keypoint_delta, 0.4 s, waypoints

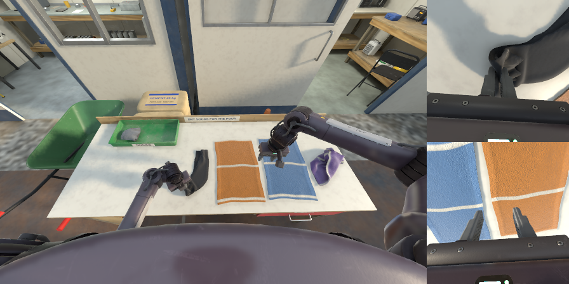R 254 608 335, 0 100 9, -100 -1 4, 50. L -162 776 253, 7 100 4, 86 -8 51, 8. Base. Head 0 54. Camera 1639, 0 81 58, 100 0 0

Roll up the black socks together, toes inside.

R500500500 L544493527445504466453492471 B500500500
